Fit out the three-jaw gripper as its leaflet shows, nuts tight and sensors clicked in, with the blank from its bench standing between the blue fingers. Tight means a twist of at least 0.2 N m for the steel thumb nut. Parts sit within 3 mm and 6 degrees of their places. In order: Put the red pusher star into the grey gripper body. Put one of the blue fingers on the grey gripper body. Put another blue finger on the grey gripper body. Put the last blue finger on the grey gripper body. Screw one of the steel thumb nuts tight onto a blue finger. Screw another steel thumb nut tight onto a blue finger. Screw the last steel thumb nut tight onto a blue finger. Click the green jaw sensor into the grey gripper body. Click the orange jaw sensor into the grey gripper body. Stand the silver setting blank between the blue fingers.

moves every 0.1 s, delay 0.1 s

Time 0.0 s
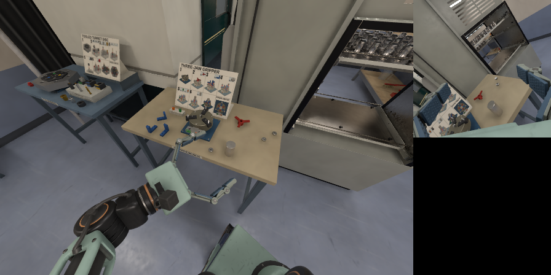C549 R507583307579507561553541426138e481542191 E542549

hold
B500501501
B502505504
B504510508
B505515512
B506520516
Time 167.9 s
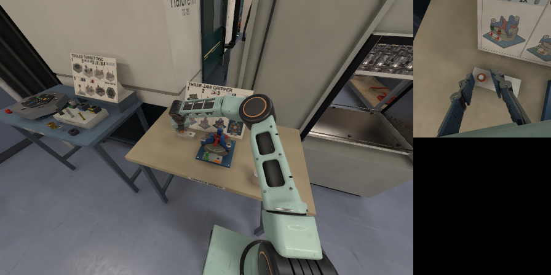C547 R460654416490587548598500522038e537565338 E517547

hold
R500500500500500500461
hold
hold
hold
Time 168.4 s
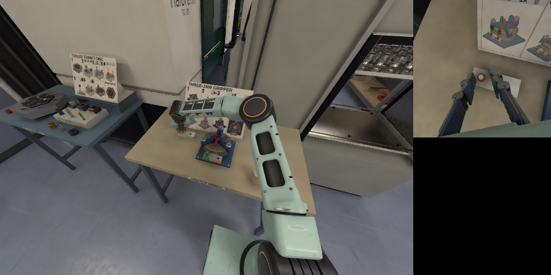C547 R460654416490587548598500522027e537565338 E517547

hold
hold
R500499500
R500494500
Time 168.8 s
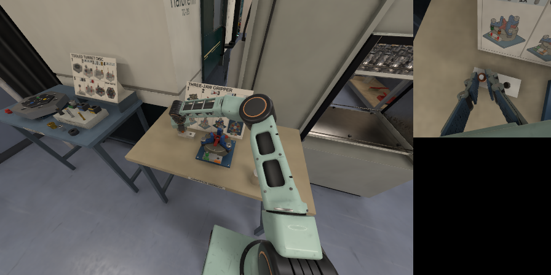C547 R460654416490587548598500522017e537565338 E517547

R500487500
R501477499
R503470495e508486495
R508470485
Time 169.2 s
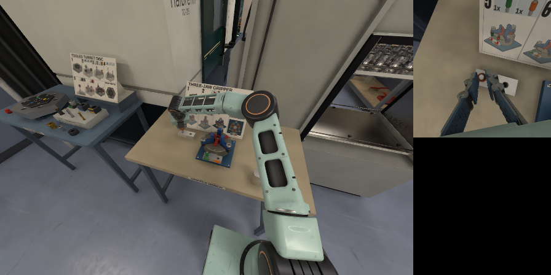C547 R460647416489587548598500522017e538562336 E517547

R514473473
R521479460
R526485451
R529487447
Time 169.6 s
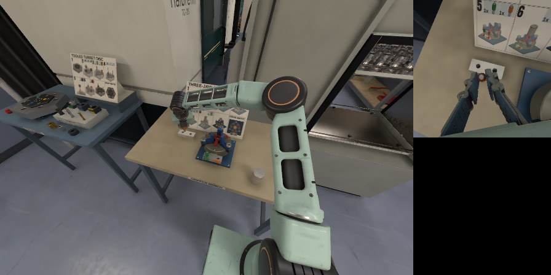C547 R467636402489586549598500522017e547550331 E517547

R529487446e530467470
R529488445e528469467
R530489446e526469463
R534490452e526472461
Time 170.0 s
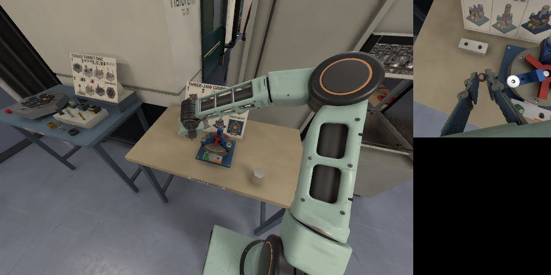C547 R480630379489586549598500522017e560534317 E517547

R540492458e530476458
R548495469e535484457
R552500478e537492459
R549506484e534498465
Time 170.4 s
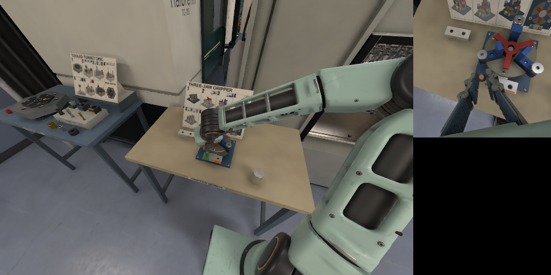C547 R499627362489587549598500522017e574523298 E517547

R540511489e526502476
R526517494e515504492
R512521497e504505505
R503519499
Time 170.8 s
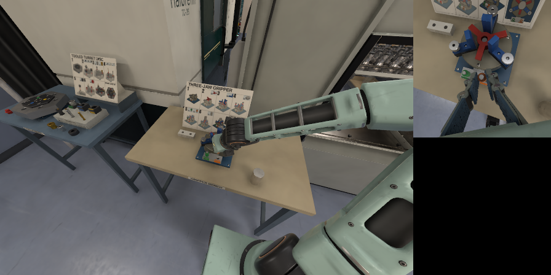C547 R514633358489587548598500522017e585524288 E517547

R501513500
R501506500
hold
hold
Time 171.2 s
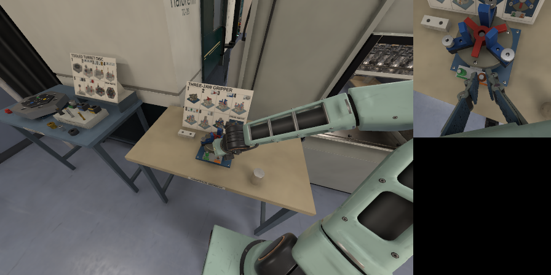C547 R514637358489587548598500522017e585525291 E517547

hold
R500501500
R499503500
R499507500
R499510500
R500513500
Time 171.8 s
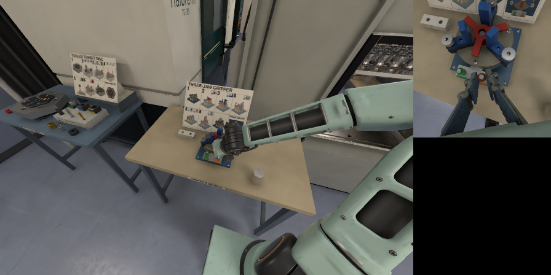C547 R514639358489587548598500522017e585526293 E517547

R499514500
R499513501
R499511501499500500500
R499510502
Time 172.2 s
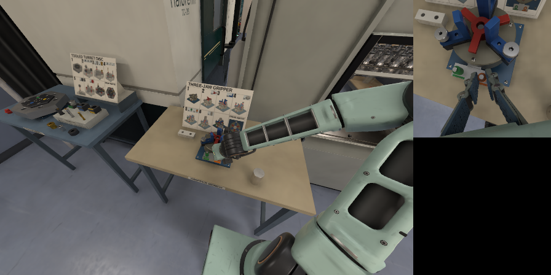C547 R514644358490587548598500522017e584529297 E517547

R499512503498500500500
R499513503
hold
hold
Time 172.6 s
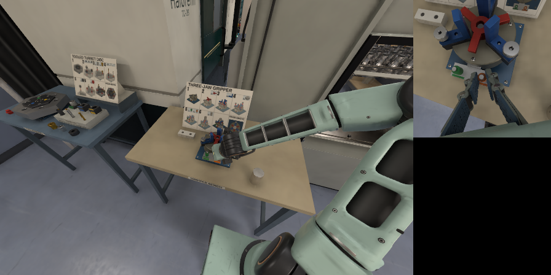C546 R514645359490587548598499522017e584530299 E517547

R500508502499500500500
R500502501
R500499500500500500500e503501498
R501497500e503500498
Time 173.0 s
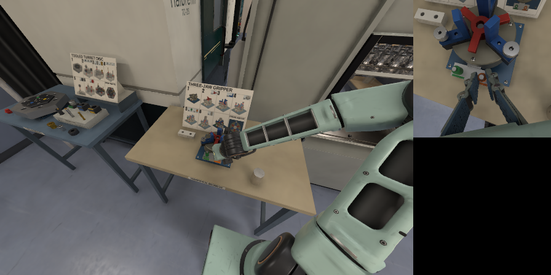C547 R514644358490587548598500522017e584528297 E517547

hold
hold
hold
R501497500501500500518
